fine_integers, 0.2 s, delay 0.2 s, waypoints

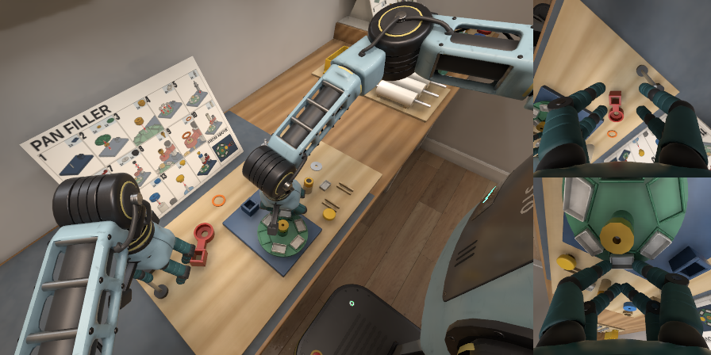R 408 -9 63, 8 -33 -94, 87 49 -10, 25, tips 19 -21 131, 19 21 131, -19 4 131, -19 -7 131. L 459 275 135, -1 0 -100, 78 62 -1, 43, tips 18 30 131, 19 -29 131, -19 -29 131, -19 29 131. Base. Camera 204 262 608, 43 -43 -79, -74 -67 -3
40783,-896,6272,14299,25024,-3751,2545,1865,-2073,13123,1857,2093,13096,-1857,448,13092,-1857,-741,13066,45883,27525,13509,-13585,-28260,58,4289,1837,2963,13102,1857,-2946,13082,-1857,-2940,13118,-1857,2909,13083,0,0,0

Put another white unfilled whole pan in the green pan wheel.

40708,-1221,5479,14947,25946,-1447,1096,1865,-1724,12974,1857,1642,12946,-1857,48,12892,-1857,-341,12866,45887,27580,13486,-13520,-28360,57,4329,1837,2982,13105,1857,-2978,13085,-1857,-2927,13121,-1857,2929,13085,-2,-19,-7
